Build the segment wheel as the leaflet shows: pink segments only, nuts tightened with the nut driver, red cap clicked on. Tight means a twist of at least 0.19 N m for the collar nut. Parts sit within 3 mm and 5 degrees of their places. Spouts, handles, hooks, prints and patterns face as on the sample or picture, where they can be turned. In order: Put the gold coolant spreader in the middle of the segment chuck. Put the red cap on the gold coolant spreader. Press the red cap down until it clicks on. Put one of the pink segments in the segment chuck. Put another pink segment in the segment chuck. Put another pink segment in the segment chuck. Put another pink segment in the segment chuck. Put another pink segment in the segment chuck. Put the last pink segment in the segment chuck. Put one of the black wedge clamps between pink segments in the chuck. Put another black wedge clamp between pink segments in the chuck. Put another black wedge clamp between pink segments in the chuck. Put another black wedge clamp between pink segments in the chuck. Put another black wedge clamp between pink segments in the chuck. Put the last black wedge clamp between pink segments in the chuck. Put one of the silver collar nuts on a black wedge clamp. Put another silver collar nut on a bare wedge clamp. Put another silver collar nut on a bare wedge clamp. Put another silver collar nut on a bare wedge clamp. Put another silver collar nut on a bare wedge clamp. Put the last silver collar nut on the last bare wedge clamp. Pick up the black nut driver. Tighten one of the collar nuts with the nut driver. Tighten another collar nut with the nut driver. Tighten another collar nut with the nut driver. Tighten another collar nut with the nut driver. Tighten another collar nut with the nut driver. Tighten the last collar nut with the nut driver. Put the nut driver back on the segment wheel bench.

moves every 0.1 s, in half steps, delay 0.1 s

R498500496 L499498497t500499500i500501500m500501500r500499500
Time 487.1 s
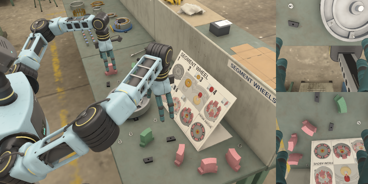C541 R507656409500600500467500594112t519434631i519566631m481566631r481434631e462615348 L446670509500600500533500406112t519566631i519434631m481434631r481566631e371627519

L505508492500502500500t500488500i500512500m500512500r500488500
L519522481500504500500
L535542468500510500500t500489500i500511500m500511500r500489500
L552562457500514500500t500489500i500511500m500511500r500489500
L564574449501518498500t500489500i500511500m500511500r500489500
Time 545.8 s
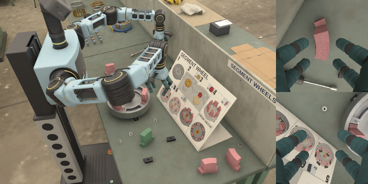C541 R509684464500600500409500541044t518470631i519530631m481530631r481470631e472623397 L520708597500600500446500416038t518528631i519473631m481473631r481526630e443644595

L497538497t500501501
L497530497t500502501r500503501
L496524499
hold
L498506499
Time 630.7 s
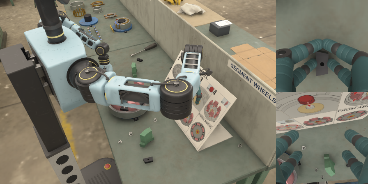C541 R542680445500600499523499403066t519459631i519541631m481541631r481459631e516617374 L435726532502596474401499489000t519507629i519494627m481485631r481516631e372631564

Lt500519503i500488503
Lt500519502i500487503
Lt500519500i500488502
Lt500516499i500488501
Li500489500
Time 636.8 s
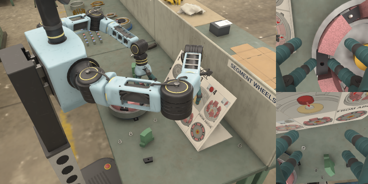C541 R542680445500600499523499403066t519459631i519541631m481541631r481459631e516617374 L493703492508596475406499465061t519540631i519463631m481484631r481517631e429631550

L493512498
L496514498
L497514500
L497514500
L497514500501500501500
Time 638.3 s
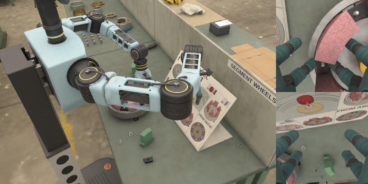C541 R542680445500600499523499403066t519459631i519541631m481541631r481459631e516617374 L492710492508597475406499465062t519540631i519462631m481485631r481517631e430634549

hold
hold
hold
hold
R497498500502488496500 L497500500m500503499r500496499
R497498500503474492500 Lm500501500r500499500
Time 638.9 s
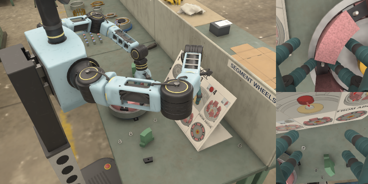C541 R542680445500600499523499403066t519459631i519541631m481541631r481459631e516617374 L492710492507597475406498465063t519540631i519460631m481484631r481517631e430633549

R496498498506456486500 Lt500502500i500498500m500498500r500502500
R496498498508442482500 Lt500504500i500496500m500496500r500504500
R496498498511430479500 L497496500t500507500i500493500m500490500r500509499
R496498498512424478500 L497490500t500506500i500493500m500472499r500524499
R496498498515426481500 L497472500t500501500i500498500m500469498
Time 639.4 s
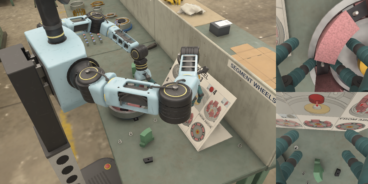C541 R542680445508600505550500413066t519459631i519541631m481541631r481459631e514617370 L492710491507597475406498465070t519544631i519457631m481482631r481521632e430634549

R496498498516434482500 L497450503t500496500i500503500m500481499
R496498498515446486500 L495424513503494500500m500493500r500507500
R497500497512458489500 L493404528507488502500i500503500m500501501
R496500498507472493500 L488398558514480506500
L484398586519472509500
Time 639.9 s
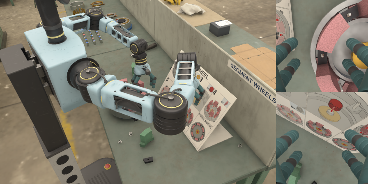C541 R542680445514597520581500442066t519459631i519541631m481541631r481459631e510619362 L492700493508597477407499463069t519543631i519457631m481456631r481542631e428629551

Re497502497 L482410610524466511500e465436527
L480422620525464512500
L480438620522466512500
L480452611519470512500
L484472597515476510500
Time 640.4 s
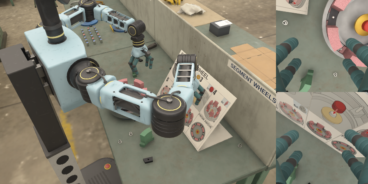C541 R542680445515596522585499447066t519459631i519541631m481541631r481459631e509619361 L489683512505600491417500445069t519542631i519457631m481458631r481543631e421618557

L486488579511482509500
L489498553508490506500
hold
L495500513
hold
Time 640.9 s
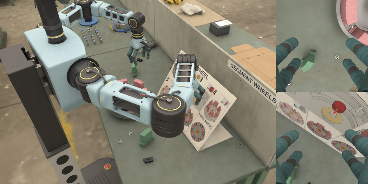C541 R542680445514596522585499447066t519459631i519541631m481541631r481459631e509619361 L487680527500600499424500436069t519542631i519457631m481458631r481543631e417616559

hold
hold
B500502497
B499506489
B498513477
B498520465
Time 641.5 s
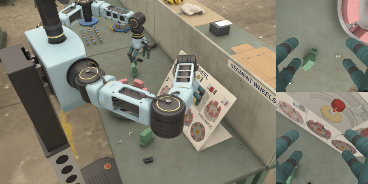C541 R541681444515596522584499446066t519459631i519541631m481541631r481459631e507619360 L488680527500600500423500436069t519542631i519457631m481458631r481543631e418615559

R494496503 B498527454
B498533444
B497538436
B497541429
B497543425
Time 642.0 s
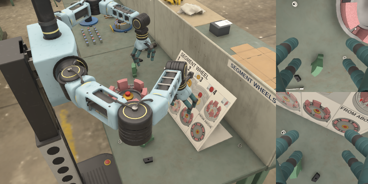C541 R531680432518596519573499432066t519459631i519541631m481541631r481459631e483619355 L493680523500600500413500451069t519542631i519457631m481458631r481543631e430616567

B498545422
B497546421
B497545423
B497543427
R497498501 B498539432
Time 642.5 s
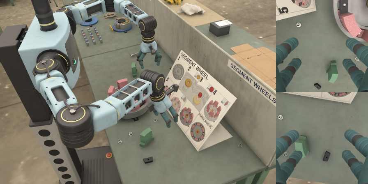C541 R511680416523596513551499414066t519459631i519541631m481541631r481459631e443619357 L500680515500600500402500478069t519542631i519457631m481458631r481543631e453616574

B498535438
B498530447
B498525458
B498518469
B499511481
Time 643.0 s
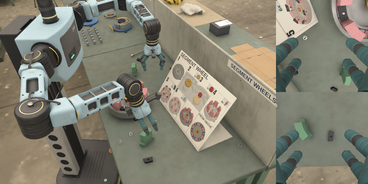C541 R494680409525596508531499405066t519459631i519541631m481541631r481459631e414619365 L504680507500600500400500500069t519542631i519457631m481458631r481543631e471616576

B499504492
hold
hold
hold
hold
